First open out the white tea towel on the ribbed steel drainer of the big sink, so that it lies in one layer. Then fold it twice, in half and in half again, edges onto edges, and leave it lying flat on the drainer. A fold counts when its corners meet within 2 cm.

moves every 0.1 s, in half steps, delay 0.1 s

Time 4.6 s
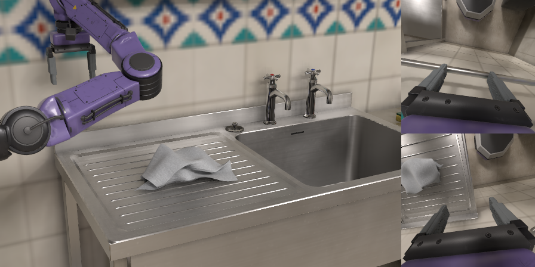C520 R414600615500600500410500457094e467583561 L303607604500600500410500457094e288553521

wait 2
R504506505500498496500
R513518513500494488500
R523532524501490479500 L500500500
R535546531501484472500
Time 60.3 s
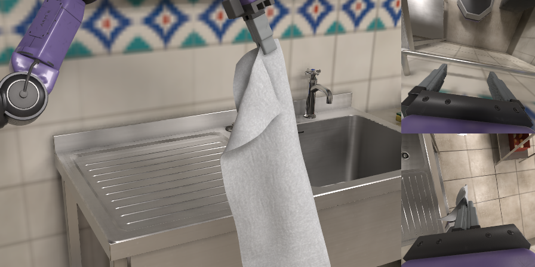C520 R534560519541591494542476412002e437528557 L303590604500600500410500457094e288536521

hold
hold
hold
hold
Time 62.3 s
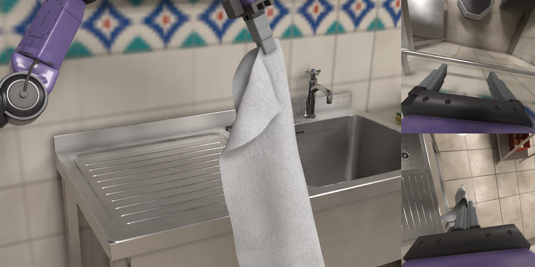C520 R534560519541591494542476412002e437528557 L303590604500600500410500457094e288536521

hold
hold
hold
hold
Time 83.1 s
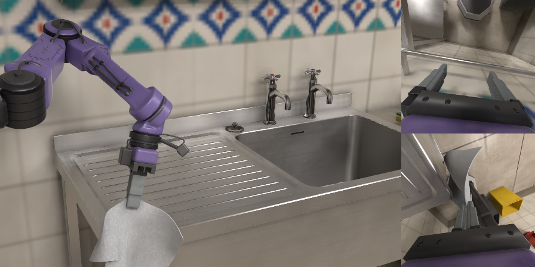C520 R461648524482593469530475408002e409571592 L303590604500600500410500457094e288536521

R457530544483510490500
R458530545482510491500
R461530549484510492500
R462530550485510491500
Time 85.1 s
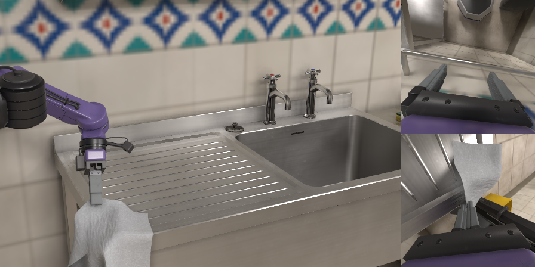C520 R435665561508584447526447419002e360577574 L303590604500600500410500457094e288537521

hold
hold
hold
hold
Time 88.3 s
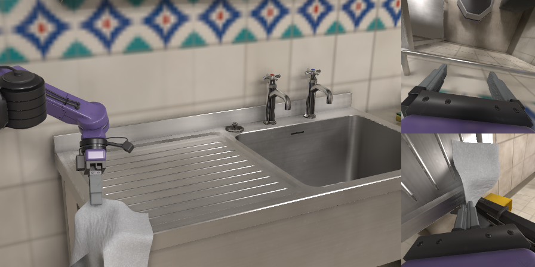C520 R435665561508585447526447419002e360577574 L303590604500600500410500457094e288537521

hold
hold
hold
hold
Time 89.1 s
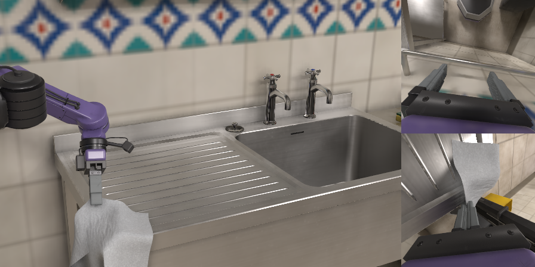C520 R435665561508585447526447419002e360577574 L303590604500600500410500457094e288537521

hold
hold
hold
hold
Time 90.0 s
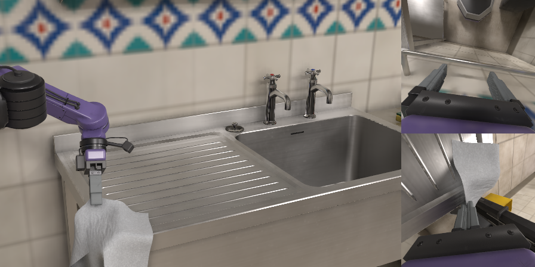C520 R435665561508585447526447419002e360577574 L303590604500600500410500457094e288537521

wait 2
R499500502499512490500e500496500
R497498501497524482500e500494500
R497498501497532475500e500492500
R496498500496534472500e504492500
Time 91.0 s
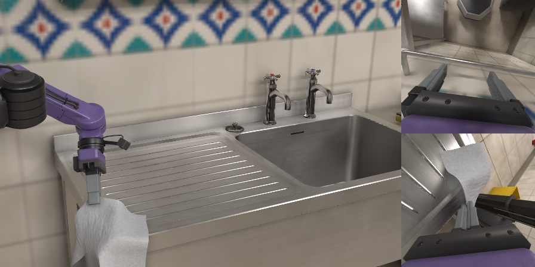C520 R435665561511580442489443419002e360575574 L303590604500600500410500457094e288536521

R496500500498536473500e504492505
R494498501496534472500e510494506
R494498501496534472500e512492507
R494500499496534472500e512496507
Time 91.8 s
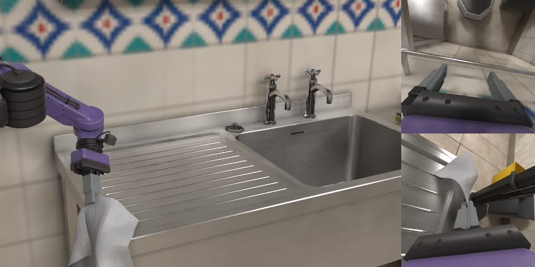C520 R433665561512574434439453436002e363573576 L303590604500600500410500457094e288536521

R496500500499530467500e498498499
R496498500499530467500e498500499
R496498500499530467500
R497498498499530467500e497510498
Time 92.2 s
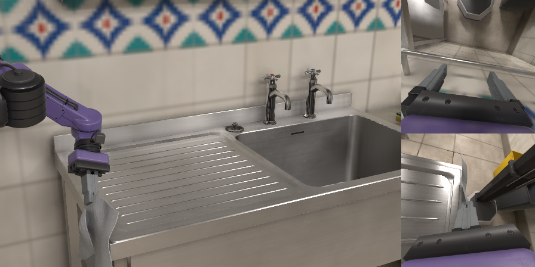C520 R432665561514571431420467449002e362573576 L303590604500600500410500457094e288536521

R497498501498530466500e500508500
R496500500498530466500
R496500500498530466500
R497498498499528467500e495518497
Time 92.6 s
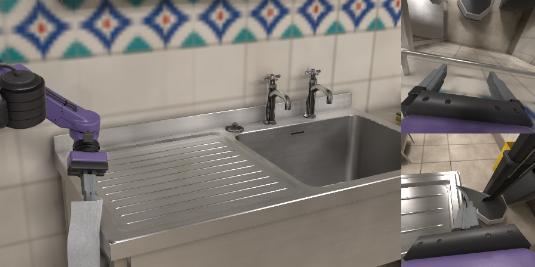C520 R432664561515568429409482463002e362575575 L303590604500600500410500457094e288537521

R496498500499528467500e502504504
R496498500498528468500
R496500500499520478500
hold
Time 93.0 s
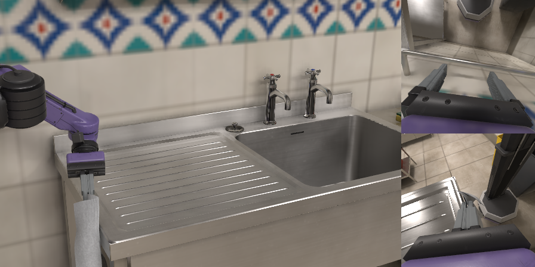C520 R431664561516564425402503482002e361578575 L303590604500600500410500457094e288536521

hold
hold
hold
hold
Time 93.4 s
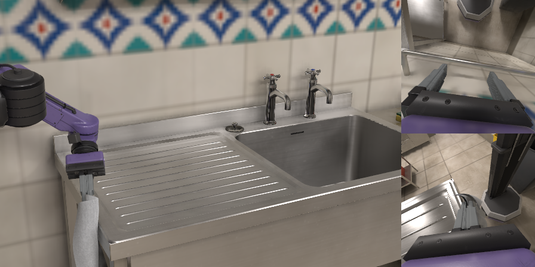C520 R430664561516564424401506484002e361578575 L303590604500600500410500457094e288536521

hold
hold
hold
hold
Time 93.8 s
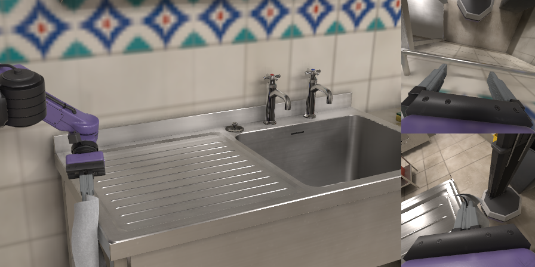C520 R430664561516564424401505484002e361578575 L303590604500600500410500457094e288536521

hold
hold
hold
hold
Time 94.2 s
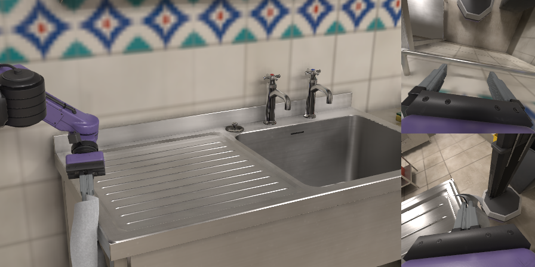C520 R430664561516564425401505484002e361578575 L303590604500600500410500457094e288536521

hold
hold
hold
hold
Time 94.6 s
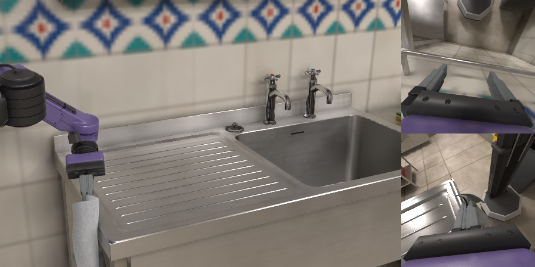C520 R430664561516564425401505484002e361578575 L303590604500600500410500457094e288536521

hold
hold
hold
hold
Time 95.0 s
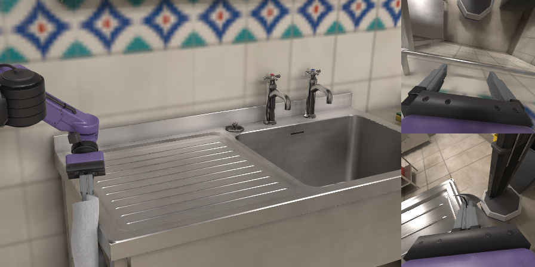C520 R430664561516564425401505484002e361578575 L303590604500600500410500457094e288536521

hold
hold
hold
hold
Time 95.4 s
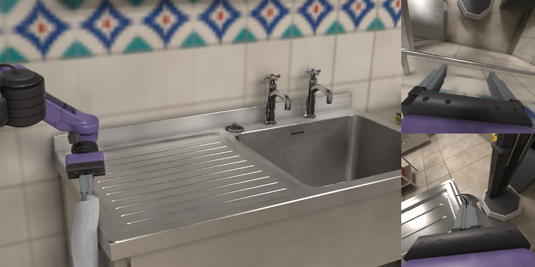C520 R430664561516564425401505484002e361578575 L303590604500600500410500457094e288536521

hold
hold
hold
hold
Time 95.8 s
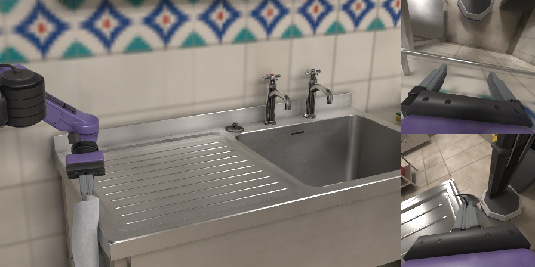C520 R430664561516564425401505484002e361578575 L303590604500600500410500457094e288536521

hold
hold
hold
hold
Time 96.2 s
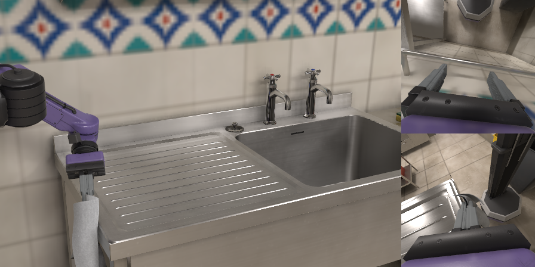C520 R430664561516564425401505484002e361578575 L303590604500600500410500457094e288536521

hold
hold
hold
hold
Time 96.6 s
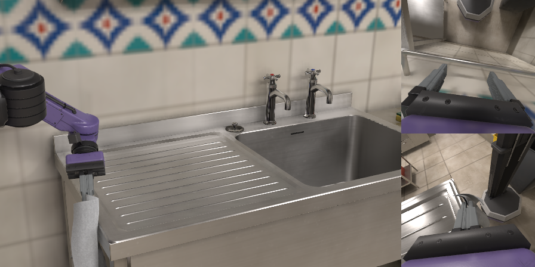C520 R430664561516564425401505484002e361578575 L303590604500600500410500457094e288536521

hold
hold
hold
hold
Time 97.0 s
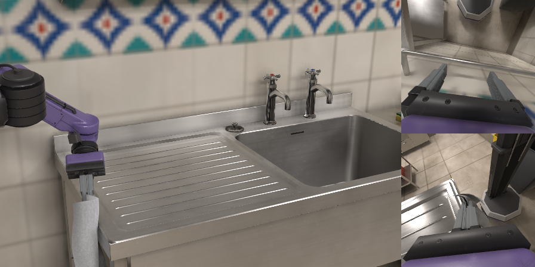C520 R430664561516564425401505484002e361578575 L303590604500600500410500457094e288536521

hold
hold
hold
hold
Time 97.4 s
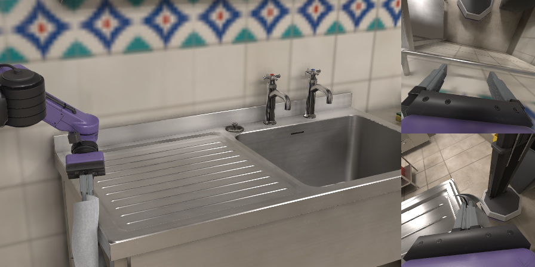C520 R430664561516564425401505484002e361578575 L303590604500600500410500457094e288536521

hold
hold
hold
hold
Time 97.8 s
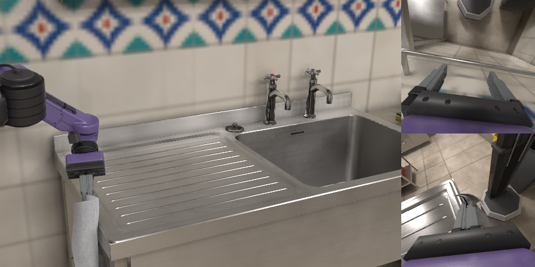C520 R430664561516564425401505484002e361578575 L303590604500600500410500457094e288536521

hold
hold
hold
hold
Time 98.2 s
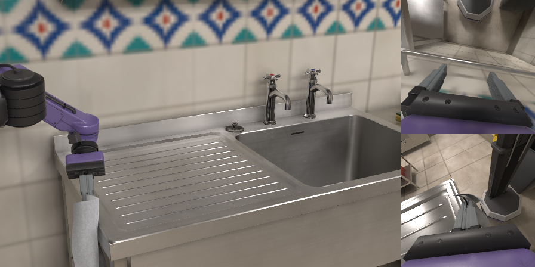C520 R430664561516564425401505484002e361578575 L303590604500600500410500457094e288536521

hold
hold
hold
hold
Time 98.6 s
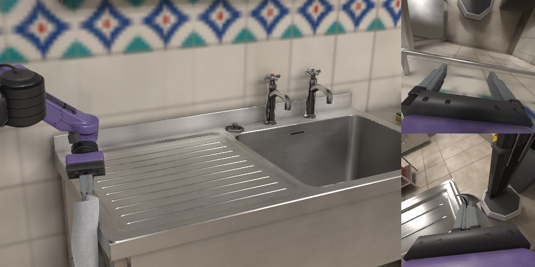C520 R430664561516564425401505484002e361578575 L303590604500600500410500457094e288536521

hold
hold
hold
hold
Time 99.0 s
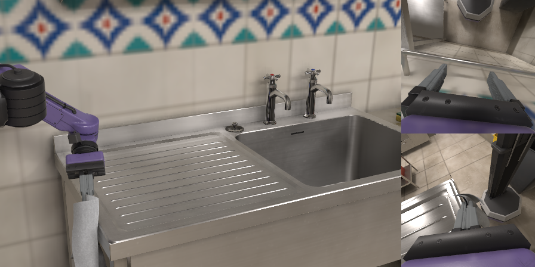C520 R430664561516564425401505484002e361578575 L303590604500600500410500457094e288536521

hold
hold
hold
hold
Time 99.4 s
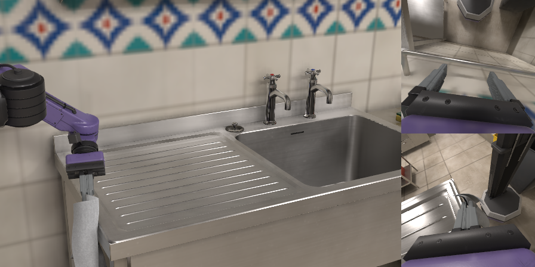C520 R430664561516564425401505484002e361578575 L303590604500600500410500457094e288536521

hold
hold
hold
hold
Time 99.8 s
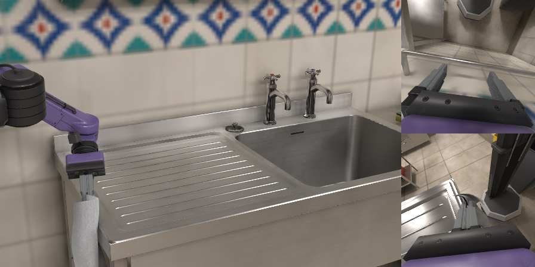C520 R430664561516564425401505484002e361578575 L303590604500600500410500457094e288536521

hold
hold
hold
hold
hold
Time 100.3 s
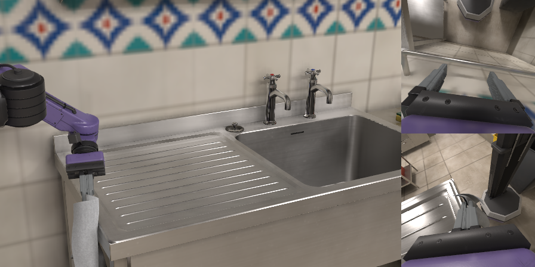C520 R430664561516564425401505484002e361578575 L303590604500600500410500457094e288536521

hold
hold
hold
hold
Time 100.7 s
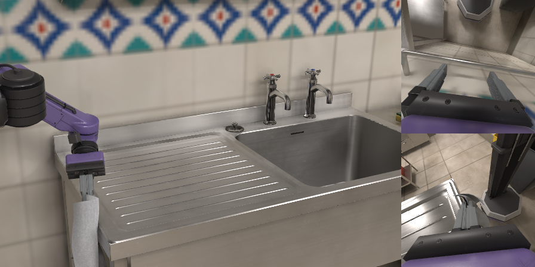C520 R430664561516564425401505484002e361578575 L303590604500600500410500457094e288536521

hold
R510484504507494507500
R517468506515486514500
R525454509522480521500
R527450510523476524490
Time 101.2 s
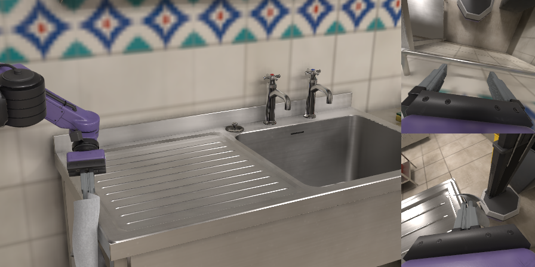C520 R432661561516568429402501480002e362572575 L303590604500600500410500457094e288536521

R528448508525476525500
R528448508525476525500
R529448506523476524500
R534448507521478523500e541420487
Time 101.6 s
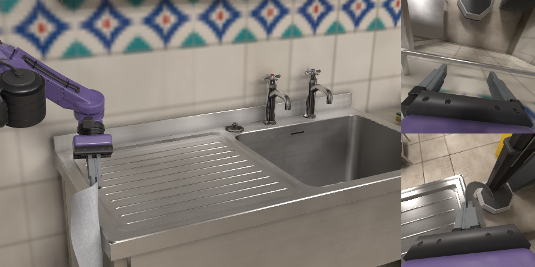C520 R436653563514579441406492467002e364561573 L303590604500600500410500457094e288536521

R541444502516480519500e545424488
R550436498514482516500
R559432496509482512500
R563430494509484512500
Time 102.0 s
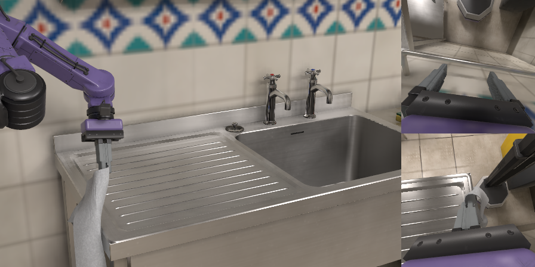C520 R444642563510588453413485453002e373545570 L303590604500600500410500457094e288536521

R565430493507484511500e536468499
R565430493510484511500e523492509
R565432493508484510500e512516522
R563434494508484510500e515524528
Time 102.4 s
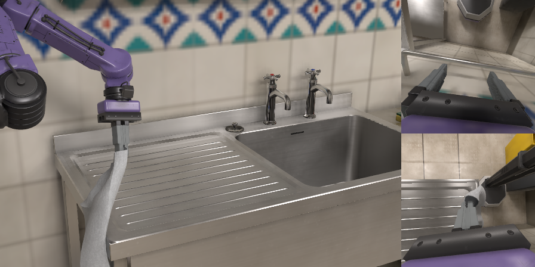C520 R454632562508590458418481445002e378541570 L303590604500600500410500457094e288536521

R554444496506486509500e517524529
R542456497505488508500e518520525
R524476499e511514516
R511490497502496501500e505508508
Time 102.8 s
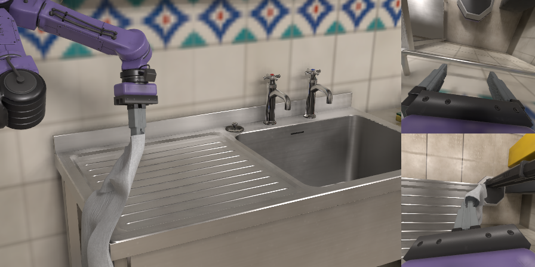C520 R464621561506593463425480438002e381544575 L303590604500600500410500457094e288536521

hold
hold
hold
hold
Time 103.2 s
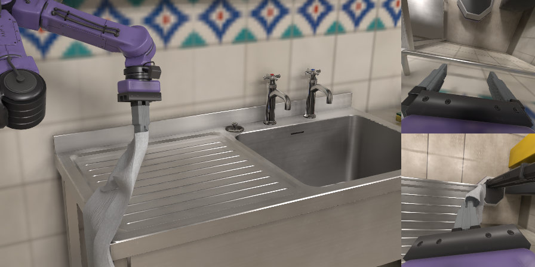C520 R465620561506593464426480436002e382545576 L303590604500600500410500457094e288536521

hold
hold
hold
hold
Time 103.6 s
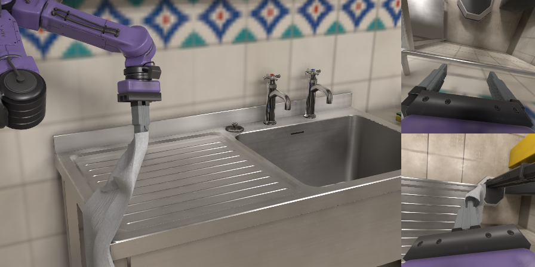C520 R465620561506593464426480436002e382545576 L303590604500600500410500457094e288536521

hold
hold
hold
hold
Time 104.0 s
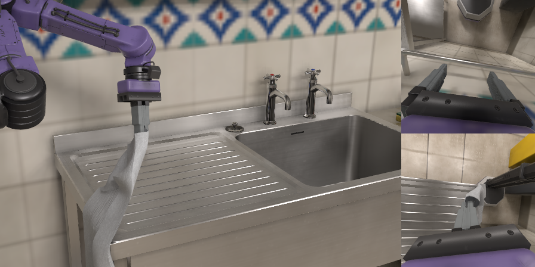C520 R465620561506593464426480436002e382545576 L303590604500600500410500457094e288536521

hold
hold
hold
hold
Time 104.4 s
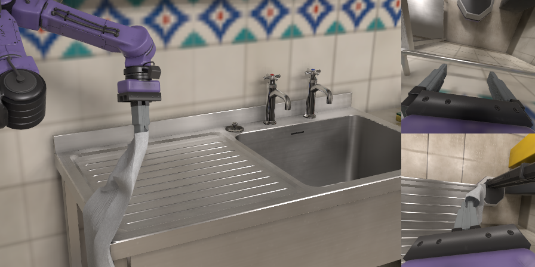C520 R465620561506593464426480436002e382545576 L303590604500600500410500457094e288536521

hold
hold
hold
hold
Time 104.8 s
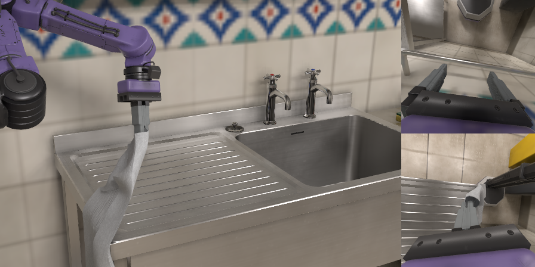C520 R465620561506593464426480436002e382545576 L303590604500600500410500457094e288536521

hold
hold
hold
hold
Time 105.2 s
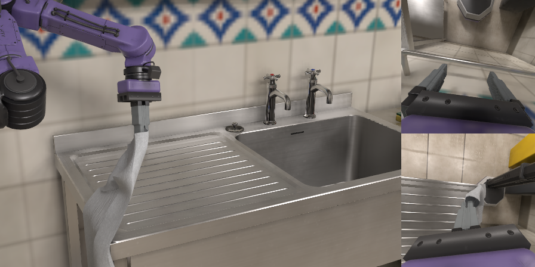C520 R465620561506593464426480436002e382545576 L303590604500600500410500457094e288536521

hold
hold
hold
hold
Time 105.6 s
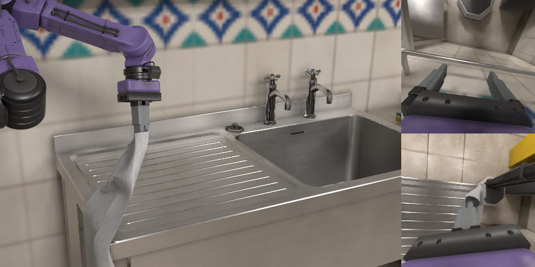C520 R465620561506593464426480436002e382545576 L303590604500600500410500457094e288536521

hold
hold
hold
hold
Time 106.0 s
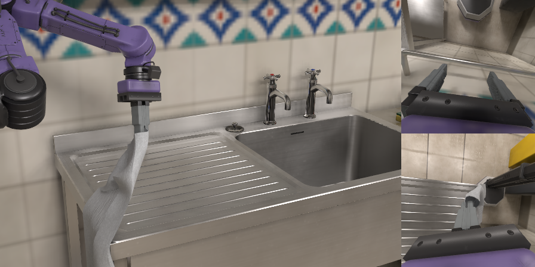C520 R465620561506593464426480436002e382545576 L303590604500600500410500457094e288536521

hold
hold
hold
R519490488503490502500
R540480477507480504500e533478499
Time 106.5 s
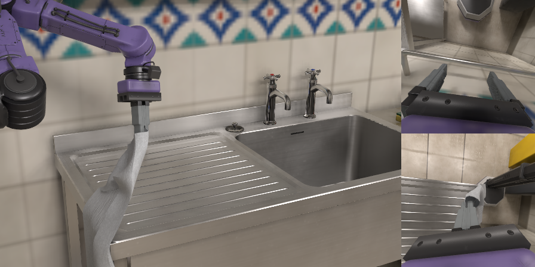C520 R465620561506593464426480436002e382545576 L303590604500600500410500457094e288536521

R564468464511468509500e556466497
R578462457514460508500e568464497
R585460454515456509500e579458490
R588458453515454509500e583460488
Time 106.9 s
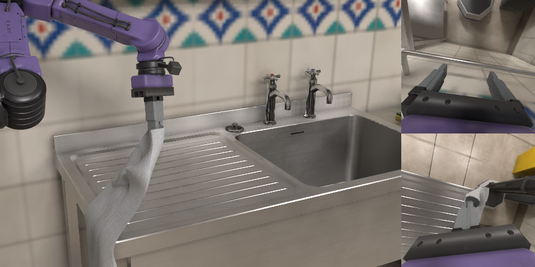C520 R476615555507596472440481422002e390540575 L303590604500600500410500457094e288536521

R586458452514456508500e588464484
R586460452514456508500e590470480
R583466450514456508500e592472477
R578476449513456510500e594478473
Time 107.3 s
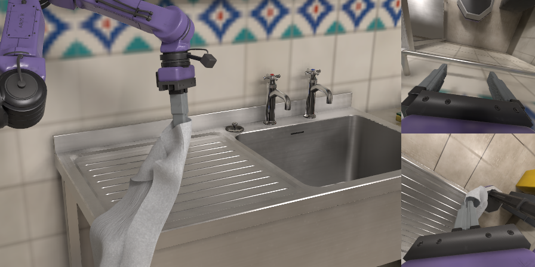C520 R493607546507598484467487406002e410532571 L303590604500600500410500457094e288536521

R569490449512456512500e591486474
R561502451510454514500e592498477
R555512449509454515500e591506478
R552518450508454514500e592512477
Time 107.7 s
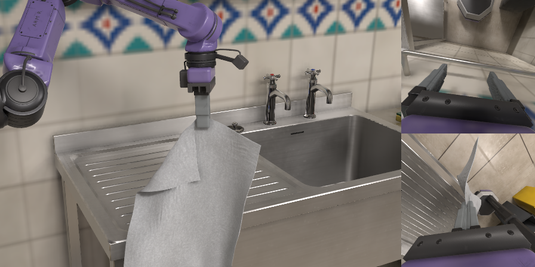C520 R504606537502600492495492400002e426531567 L303590604500600500410500457094e288536521

R551522447507456516500e592520477
R551524447507456516500e594530478
R552522445507456516500e594538478
R550522446508456514500e590546480
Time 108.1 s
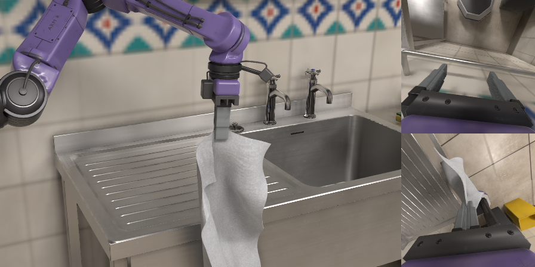C520 R512610529494600495518496402002e438533564 L303590604500600500410500457094e288536521

R545520450508460514500e581548479
R538518458507466511500e567546483
R524512472505478508500e542532488
R510504487501488503500
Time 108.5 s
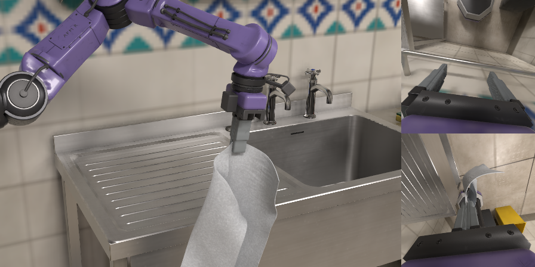C520 R520614521487599498540503409002e453541560 L303590604500600500410500457094e288536521

hold
hold
hold
R500500500
